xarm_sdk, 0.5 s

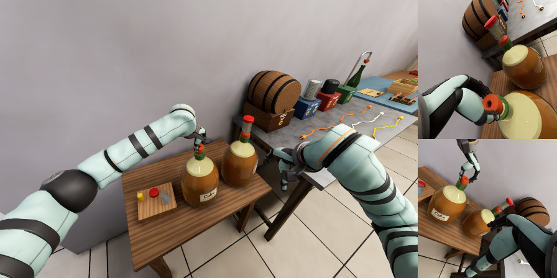R 385 -256 1041, 0 0 -100, 100 0 0, 81, tips 13 -10 103, 18 89 104, 3 90 105. L 590 -62 987, 0 0 -100, -88 47 0, 32, tips 10 -17 105, 19 -60 105, 4 -63 105. Base. Camera 145 -17 1387, 77 -14 -63, -17 -99 2
right.set_servo_cartesian([384.9, -256.2, 1041.0, -179.7, -0.1, 90.0])
right.set_gripper_position(850)
right.move_thumb(12.6, -10.3, 103.3)
right.move_index(17.8, 89.0, 104.3)
right.move_middle(3.4, 89.6, 105.3)
left.set_servo_cartesian([590.0, -62.5, 986.9, 180.0, 0.1, -118.4])
left.set_gripper_position(339)
left.move_thumb(9.8, -16.6, 104.5)
left.move_index(18.5, -60.0, 105.3)
left.move_middle(3.8, -62.6, 105.5)
base.move(0.0, 0.0, 0.0)

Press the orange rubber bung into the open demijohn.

right.set_servo_cartesian([384.1, -256.1, 1041.5, -179.7, -0.1, 90.0])
left.set_servo_cartesian([589.1, -62.4, 959.6, 180.0, 0.0, -118.4])
left.set_gripper_position(186)
left.move_thumb(20.4, -68.5, 71.5)
left.move_index(16.8, -24.0, 87.0)
left.move_middle(4.4, -39.1, 96.2)
base.move(-0.1, 0.0, 0.0)
